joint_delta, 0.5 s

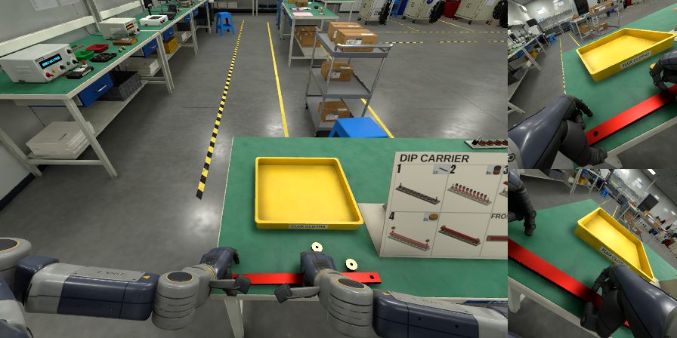R joints 66 57 -130 129 3 -78 85, 342 -133 3, 2 4 -100, 100 -1 2, 12, tips 19 27 108, 17 63 109, 6 45 62, -10 43 56, -22 41 51. L joints 47 65 -126 127 8 -68 108, 346 49 17, -1 -30 -95, -100 3 0, 42, tips 15 -8 124, 15 -86 125, 7 -44 74, -10 -40 66, -21 -39 59. Torso joints 526. Base. Head 0 43. Camera 116 0 612, 73 0 -68, 0 -100 0

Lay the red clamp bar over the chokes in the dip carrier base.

R480486500487491475497488t498513492i503484490m500500500r499500500l500500500 L437501551503553406476501t500500500i500500500m500500500r500500500l500500500 B500500500 E501500
